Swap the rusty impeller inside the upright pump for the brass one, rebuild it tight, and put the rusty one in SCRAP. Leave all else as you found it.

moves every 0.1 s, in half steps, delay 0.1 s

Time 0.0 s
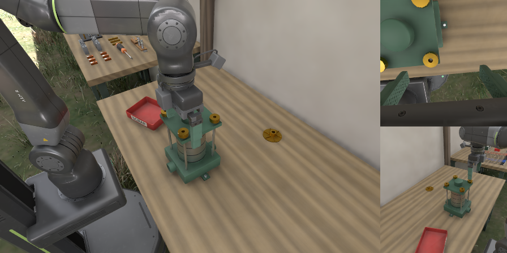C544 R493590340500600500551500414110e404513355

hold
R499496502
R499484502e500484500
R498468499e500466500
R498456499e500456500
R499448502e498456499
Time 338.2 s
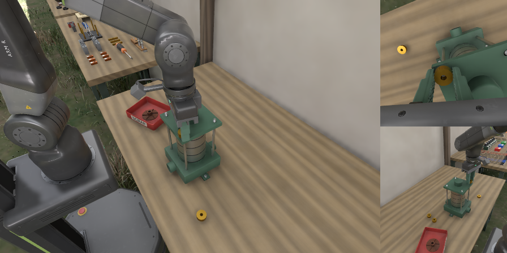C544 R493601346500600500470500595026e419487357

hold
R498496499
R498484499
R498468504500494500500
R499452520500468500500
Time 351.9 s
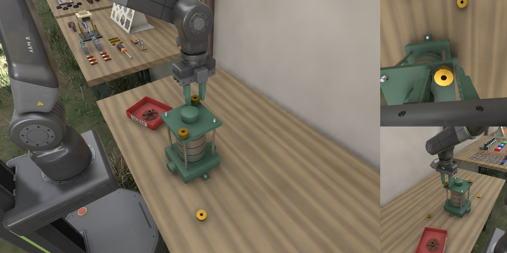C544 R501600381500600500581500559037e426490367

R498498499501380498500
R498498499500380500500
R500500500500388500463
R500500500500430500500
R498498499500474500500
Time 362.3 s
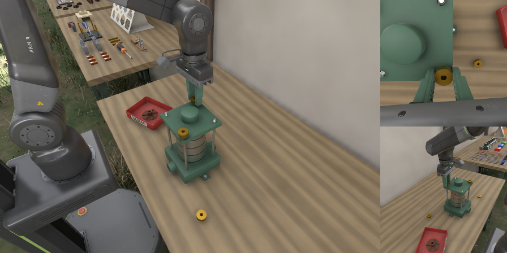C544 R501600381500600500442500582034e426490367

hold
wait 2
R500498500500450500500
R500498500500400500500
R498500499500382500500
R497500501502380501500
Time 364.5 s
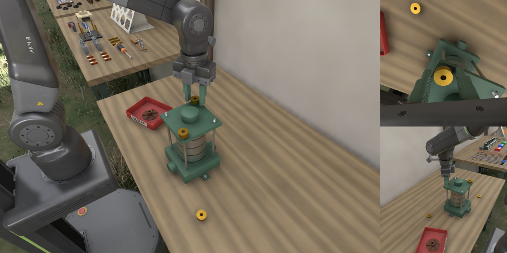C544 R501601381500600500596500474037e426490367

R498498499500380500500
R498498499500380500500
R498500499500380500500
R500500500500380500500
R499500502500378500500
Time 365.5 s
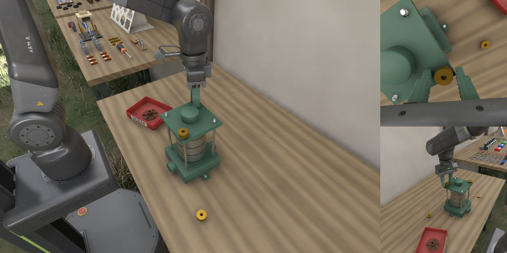C544 R501600381500600500485500599037e426490367

hold
hold
hold
hold
R498500499500550500500
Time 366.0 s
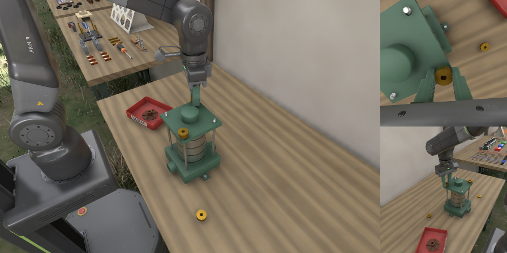C544 R501600381500600500483500599025e426490367

R498500499500600500500
R498500499500618500500
R498500499500620500500
R498500499500620500500
R498500499500620500500
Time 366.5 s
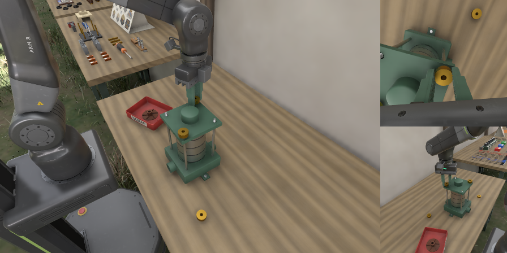C544 R501601381500600500576500565025e426490367

R498500499500620500500
R498500499500622500500
R498500499500622500500
R498500499500620500500
R498500499500620500500
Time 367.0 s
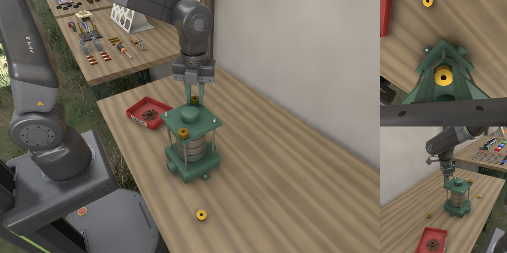C544 R501601381500600500595500470025e426490367

R498500499500620500500
R498500499500620500500
R498500499500620500500
R498500499500620500500
R498500499500620500500
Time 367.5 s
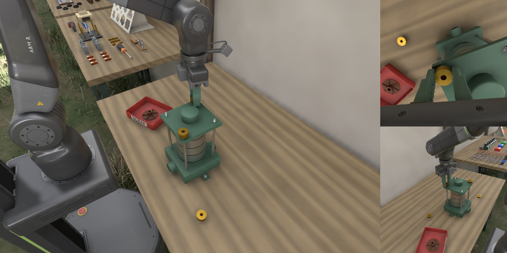C544 R501601381500600500515500401025e426490367

R498500499500620500500
R498500499500620500500
R498500499500622500500
R498500499500622500500
R498500499500620500500
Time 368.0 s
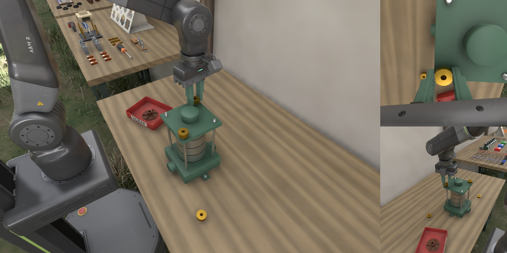C544 R501601381500600500417500444025e426490367

R498500499500620500500
R498500499500620500500
R498500499500620500500
R498500499500620500500
R498500499500612500512
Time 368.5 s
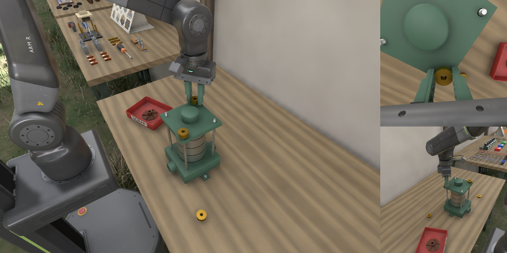C544 R501601381500600500420500559025e426490367

R498500499500570500500
R498500499500526500500
hold
hold
hold
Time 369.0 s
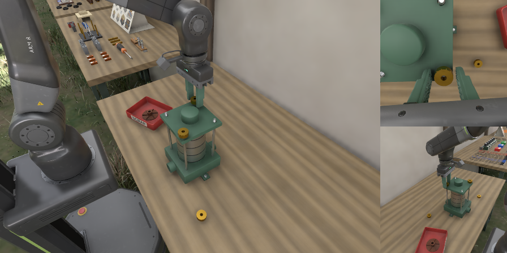C544 R501601381500600500442500581037e426490367

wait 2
R498498499500456500500
R498498499500410500500
R500498500500392500500
R500500500500392500500
R497500501500392500500
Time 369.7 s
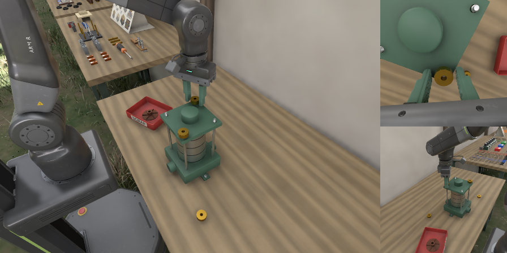C544 R501601381500600500405500532037e426490367

R497500501500392500500
R498498499500392500500
R498498499500392500500
R498498499500392500500
R498500499500392500500
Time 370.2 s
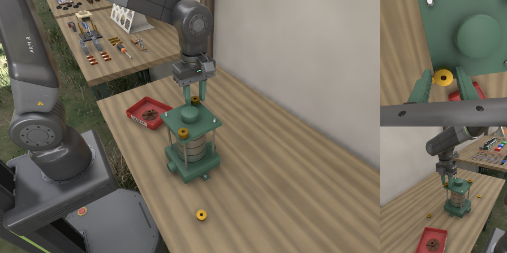C544 R501601381500600500422500437037e426490367

R498500499500392500500
R498500499500390500500
R498498499500390500500
R500498500500392500500
R500498500500392500500
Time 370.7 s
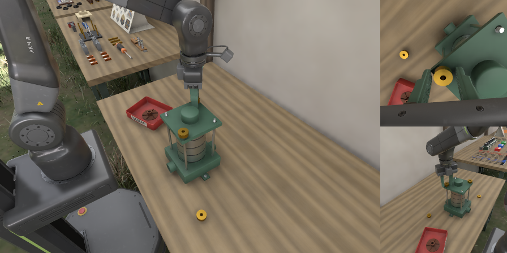C544 R501601381500600500513500401037e426490367

R497500501500392500500
R497500501500392500500
R498498499500392500500
R498498499500392500500
R498500499500398500463
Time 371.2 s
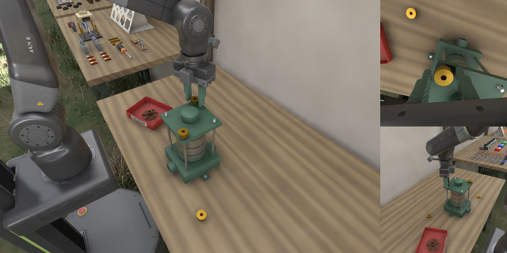C544 R501601381500600500591500458037e426490367

R498500499500436500500
hold
hold
hold
hold
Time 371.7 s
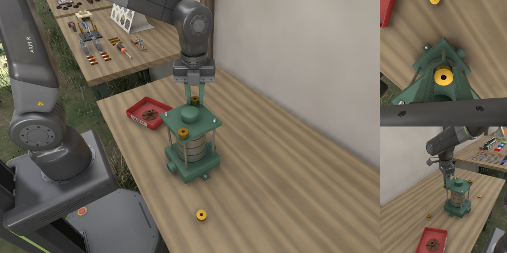C544 R501601381500600500600500495025e426490367

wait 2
R499498502500498500500
R499498502500506500500
R499498502500546500500
R500498500498588499500
R500498500498608499500
R500498500500612500500
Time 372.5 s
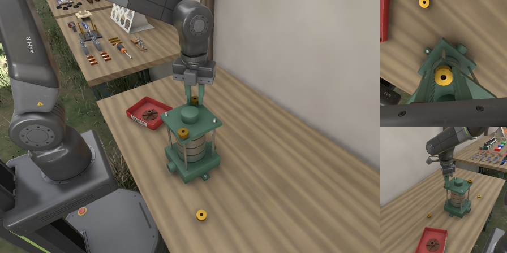C544 R501601381500600500593500463025e426490367

R500498500500612500500
R500498500500610500500
R500498500498610499500
R500498500498612499500
R500498500500612500500
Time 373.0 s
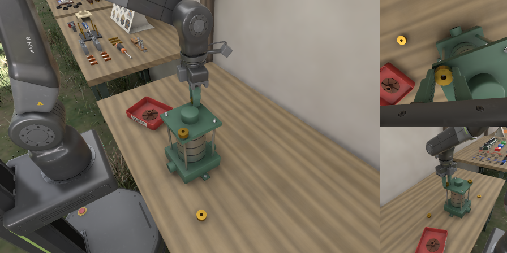C544 R501601381500600500506500400025e426490367

R500498500500612500500
R501498498498612499500
R501498498498612499500
R499498497500612500500
R499498497500604500500
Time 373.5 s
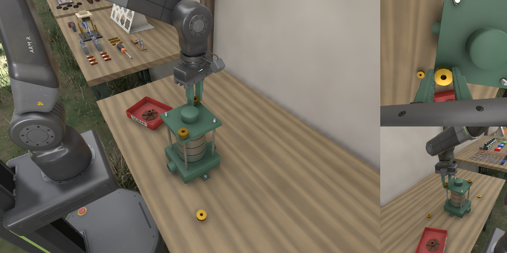C544 R501601381500600500424500435025e426490367

R499498497500568500500
hold
hold
hold
R499498497500542500500
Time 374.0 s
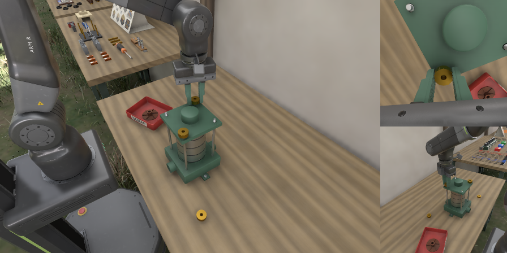C544 R501601381500600500402500479025e426490367

R499498497500582500500
R499498497500596500500
R498498499500592500500
R498498499500560500500
hold
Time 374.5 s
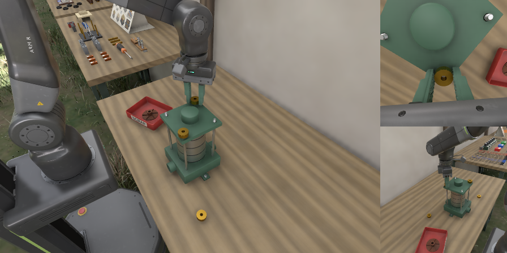C544 R501601381500600500410500543027e426490367

hold
hold
R500498500500502500519
hold
hold
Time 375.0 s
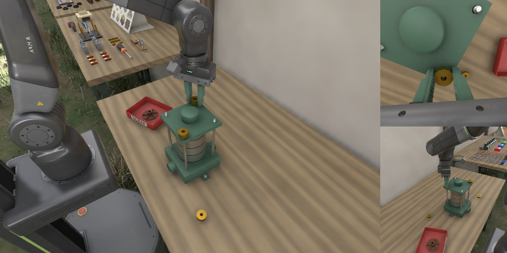C544 R501601381500600500412500548027e426490367

hold
hold
hold
R498490499
R498476499
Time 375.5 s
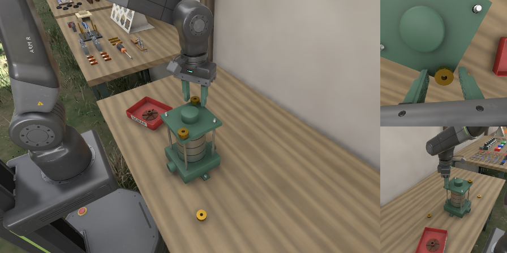C544 R501601381500600500412500548046e426490367

R498460490500486500500
R498448472500464500500
R499452450500448500500
R500470430500440500500
R501488415500436500500
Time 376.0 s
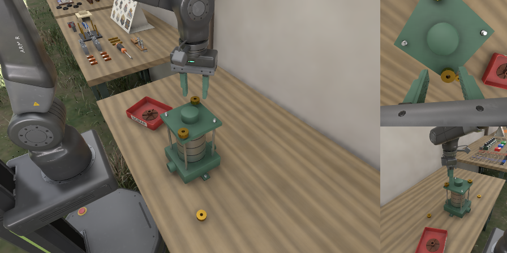C544 R501590371500600500401500515046e420488362

R501496404498430499500
R501500397498424499500
R501504393500422500500
R502510394500422500500
R503520396498422499500
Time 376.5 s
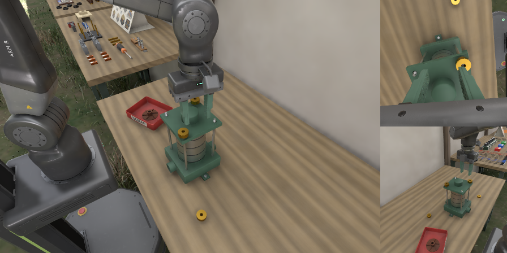C544 R502590343500600501414500449046e422488356

R501534400498422499500
R500550408498420499500
R500566420498420499500
R502582434497422501500
R501592449497422501500
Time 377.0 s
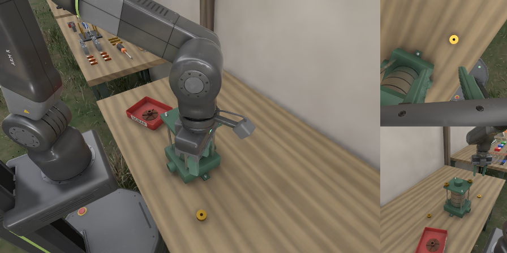C544 R503603321500600501464501407046e431490350

R500598464498420499500
R497602479500422500500
R499602488500424500500
R498590495498432499500
R498568499499448497500
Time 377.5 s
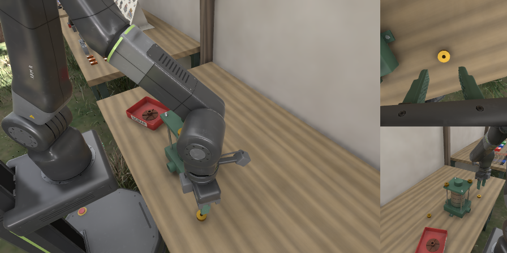C544 R503630314499600500534501406046e450499343

R496542503501466498500
R497518501
hold
hold
hold
hold
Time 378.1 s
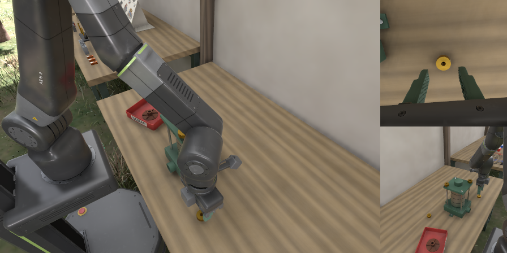C544 R503638313500600501552501415046e457504341

R499498502
R498498504
hold
R499498502
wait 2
R497524501
R499548502
